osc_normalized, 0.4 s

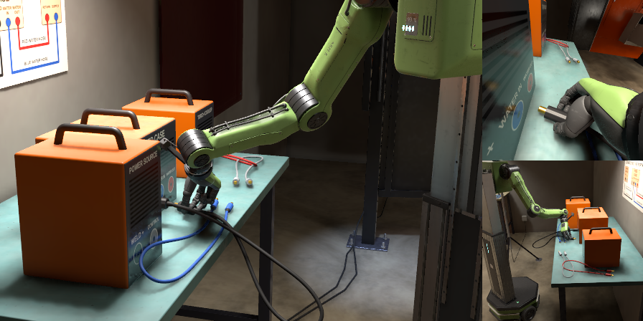R 323 -522 19, 20 -31 -93, -91 -40 -6, 27, tips 15 25 124, 24 66 126, 6 68 125, -10 40 66. Base. Camera 1076 921 588, -51 -82 -27, -85 52 1

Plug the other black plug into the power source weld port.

[0.000, 0.000, 0.000, 0.000, 0.000, 0.000, 0.80, 0.000, -0.015, 0.001, 0.001, 0.004, -0.004, 0.000, -0.036, -0.003, 0.000, 0.000, 0.000, 0.000, 0.000, 0.000]
